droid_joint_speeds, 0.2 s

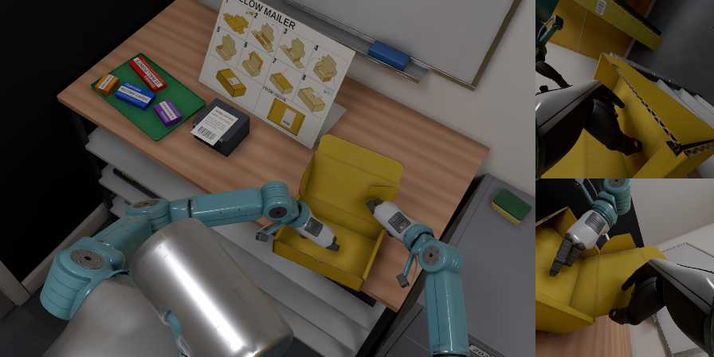R joints 62 30 -48 77 92 -42 -69, 653 -86 891, 50 31 -81, 13 90 42, 27, tips 15 17 124, 16 75 125, 6 44 74. L joints 56 18 -57 82 55 -55 -46, 572 15 775, 37 2 -93, -8 100 -1, 48, tips 10 -3 124, 12 -89 125, 7 -44 72. Torso joints 243. Base. Camera -50 -183 1991, 48 28 -83, 56 -83 4

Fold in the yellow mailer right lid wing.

[0.02, -0.07, 0.02, -0.11, 0.05, -0.02, -0.13, 0.69, 0.000, 0.000, 0.000, -0.003, 0.005, -0.002, 0.000, 0.000, 0.000, 0.00, 0.00, 0.00, -0.01, 0.01, 0.00, -0.01, 0.49, 0.000, 0.000, 0.000, 0.000, 0.000, 0.000, 0.000, 0.000, 0.000, 0.000, 0.000, 0.000, 0.00]
